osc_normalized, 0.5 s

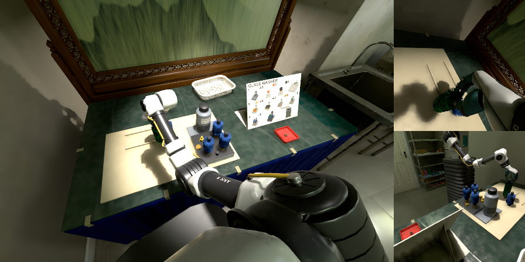R 617 -134 192, 0 0 -100, 93 37 0, 14, tips 15 33 124, 24 62 125, 6 62 125, -10 41 59, -21 40 53. Base. Head -32 49. Camera 65 -44 745, 55 -34 -76, -52 -85 1

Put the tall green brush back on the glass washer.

[-0.108, -0.156, 0.367, 0.005, -0.003, -0.453, 1.00, 0.000, 0.000, 0.000, 0.000, 0.000, 0.000, 0.000, 0.000, 0.000, -0.006, 0.007, -0.009, -0.001, 0.004, -0.006, 0.000, 0.000, 0.000, 0.000, 0.000]
